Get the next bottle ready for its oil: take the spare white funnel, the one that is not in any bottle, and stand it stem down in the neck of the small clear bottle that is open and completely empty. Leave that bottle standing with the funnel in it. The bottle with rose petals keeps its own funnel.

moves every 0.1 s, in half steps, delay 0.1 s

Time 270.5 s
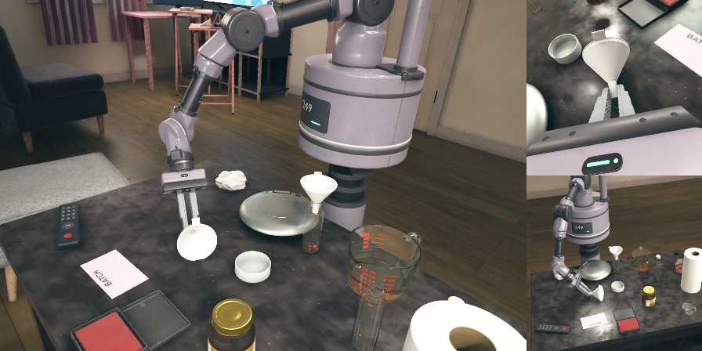C526 R462644453523574437406500466015e489528509

R499520504500502500500
R498510503
hold
hold
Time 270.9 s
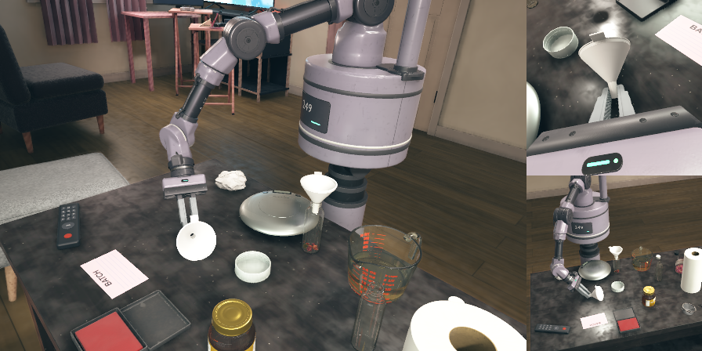C526 R462647454523574437406500466015e490531509

hold
R500500500500500500516
hold
hold
hold
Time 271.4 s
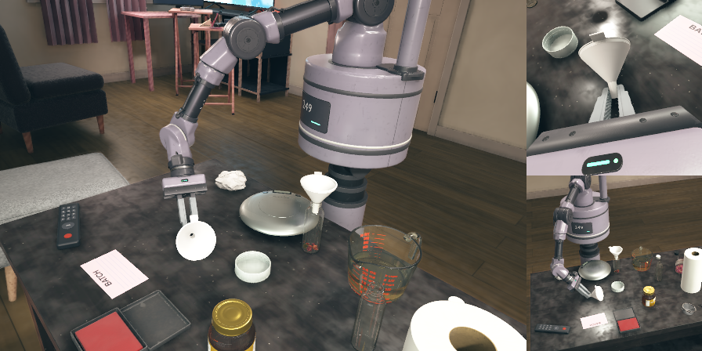C526 R462647454522574437406500466031e490531509

hold
hold
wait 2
R500488503504500498540
R500474507508500496540
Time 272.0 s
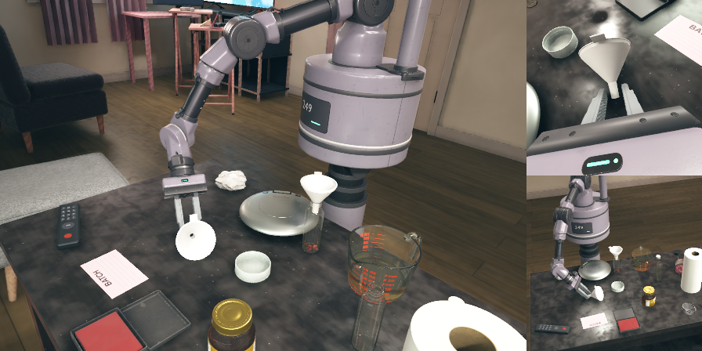C526 R462646454523575438406501467030e490529509

R498450513515500493540
R497430518523500492540
R500424510529498494540
R504432498534496497539
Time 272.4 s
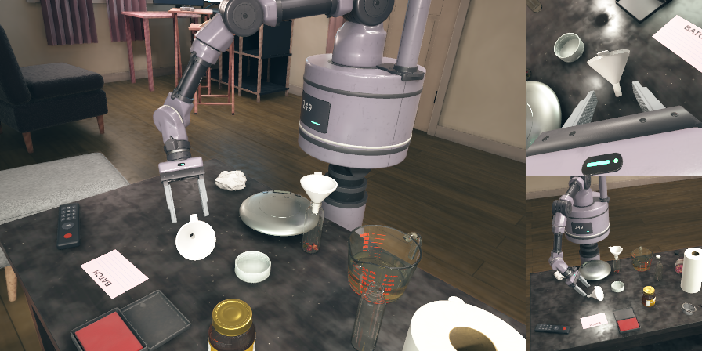C526 R461633457526582450406510468076e488511505

R508448486538494502500
R510462475538494505500
R513474468537494510500
R514484461534492515500
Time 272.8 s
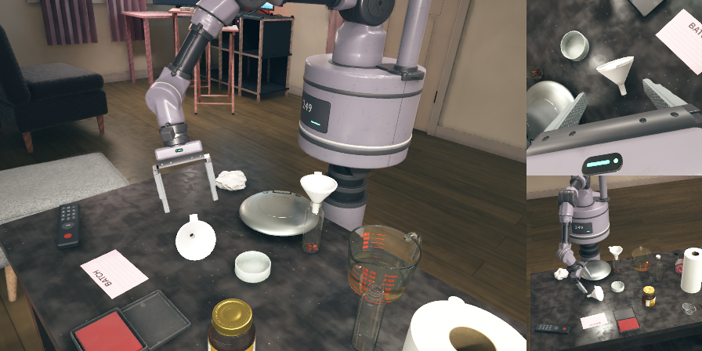C526 R463624453523594475406515468109e493498493

R516490454532492518500
R515494452531494522500
R512496452524496525500
R512496457520498524500
